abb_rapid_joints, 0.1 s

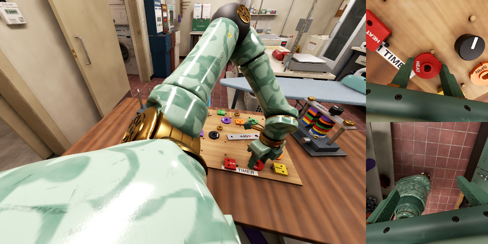R joints 115 60 -95 114 -118 117 -165, 444 -281 175, 0 0 -100, 0 -100 0, 110. L joints -34 134 8 116 -85 46 132, 417 365 23, 0 0 -100, 96 26 0, 50. Torso joints 287. Base. Head 83 38. Camera 97 85 474, 9 78 -62, 99 -12 0
T_ROB_R: MoveAbsJ [115.4,60.0,-94.8,114.3,-118.1,116.6,-164.6], vmax, fine, tool0;
T_ROB_R: g_MoveTo 110.0;
T_ROB_L: MoveAbsJ [-33.5,134.1,7.6,116.2,-84.8,46.0,131.9], vmax, fine, tool0;
T_ROB_L: g_MoveTo 49.9;
Set_torso [286.9];
Set_base [0.0,0.0,0.0];
Set_head [83.2,38.4];

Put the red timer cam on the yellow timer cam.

T_ROB_L: MoveAbsJ [-32.9,134.1,7.4,116.4,-84.5,46.4,131.5], vmax, fine, tool0;
T_ROB_L: g_MoveTo 47.2;
Set_base [0.0,0.1,0.0];
Set_head [83.1,38.4];
